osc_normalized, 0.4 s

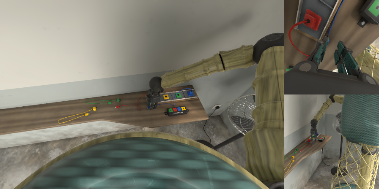R 590 -60 60, -2 6 -100, -92 -40 -1, 29. Head 1 55. Camera 122 0 848, 58 1 -81, 2 -100 0

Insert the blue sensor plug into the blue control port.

[-0.004, 0.187, -0.080, -0.068, -0.021, 0.047, 0.63, 0.000, 0.000]
